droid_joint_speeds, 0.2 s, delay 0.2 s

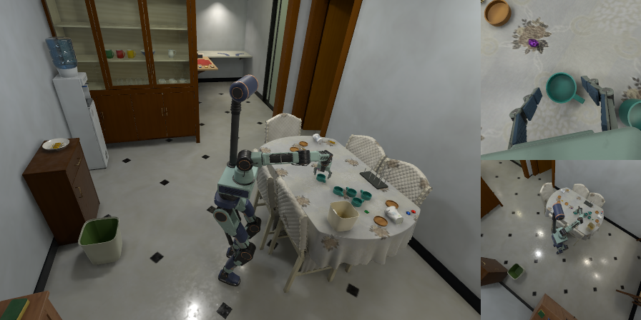R joints -8 79 58 61 -53 44 -22, 593 471 822, 9 42 -90, 97 -22 0, 96. Torso joints 367. Base. Camera 268 -1331 2031, -17 82 -55, 97 24 6

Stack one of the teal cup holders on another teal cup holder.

[0.00, 0.01, -0.01, -0.01, 0.00, -0.01, 0.00, 0.51, 0.000, 0.000, 0.000, 0.00]
